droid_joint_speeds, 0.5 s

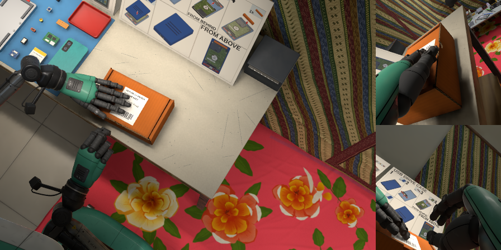R joints 22 11 -71 120 -76 -72 69, 423 84 128, 88 6 -47, 47 2 88, 15, tips 16 32 125, 24 62 125, 6 62 125, -10 40 66, -22 39 60. L joints 28 43 -14 101 88 -73 -55, 503 186 22, 11 -25 -96, -29 92 -27, 30, tips 55 -104 74, 27 -144 96, 4 -154 101, -18 -145 98, -40 -123 85. Torso joints 210. Base. Camera 312 -240 1237, 22 13 -97, 54 -84 1

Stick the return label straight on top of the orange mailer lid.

[-0.01, 0.00, 0.00, 0.02, 0.00, 0.00, -0.02, 0.84, 0.000, 0.000, 0.000, 0.000, 0.000, 0.000, 0.000, 0.000, 0.000, 0.000, 0.000, 0.000, 0.000, 0.000, 0.000, -0.01, -0.01, -0.01, -0.02, -0.01, 0.01, -0.02, 0.71, 0.000, 0.000, 0.000, 0.000, 0.000, 0.000, 0.001, 0.003, 0.005, -0.001, 0.002, 0.002, 0.000, 0.000, 0.000, 0.000, 0.000, 0.000, 0.000]
